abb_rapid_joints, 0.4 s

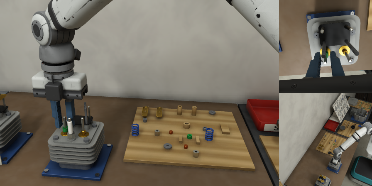R joints -56 44 77 0 59 56, 418 535 121, 0 0 -100, 0 -100 0, 19. Torso joints 534. Base. Camera -137 285 450, 91 12 -40, 13 -99 0
MoveAbsJ [-56.2,44.5,76.7,-0.2,58.7,56.1], vmax, fine, tool0;
g_MoveTo 19.2;
Set_torso [534.2];
Set_base [0.0,0.0,0.0];

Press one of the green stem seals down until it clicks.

MoveAbsJ [-56.2,45.1,77.0,-0.2,57.8,56.1], vmax, fine, tool0;
Set_base [-0.2,0.0,0.0];
